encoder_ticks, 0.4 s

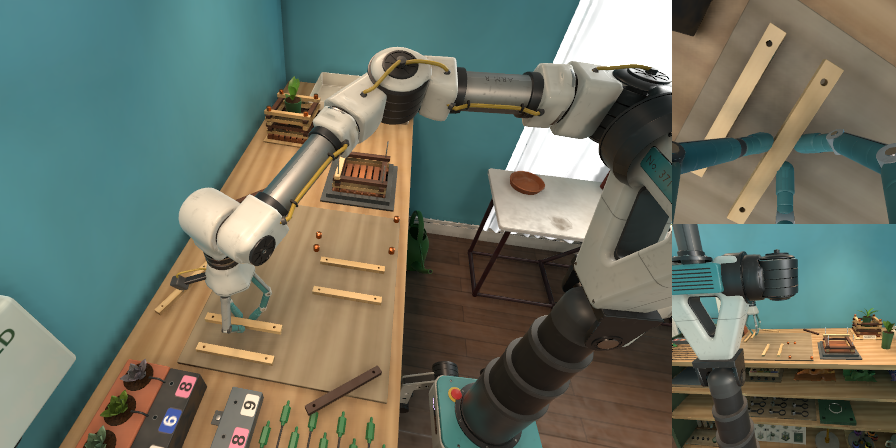R joints 94 3 -113 66 103 -70 152, 669 47 51, 0 0 -100, -4 -100 0, 18, tips 0 -16 199, 12 9 199, -13 9 199. Torso joints 415. Base. Camera 461 407 721, 5 -70 -71, -99 -10 3
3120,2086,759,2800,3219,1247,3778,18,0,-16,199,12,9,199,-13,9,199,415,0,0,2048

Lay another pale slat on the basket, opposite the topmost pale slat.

3218,2263,753,3048,3221,1245,3660,4,0,-10,198,9,4,197,-10,4,198,414,0,0,2048
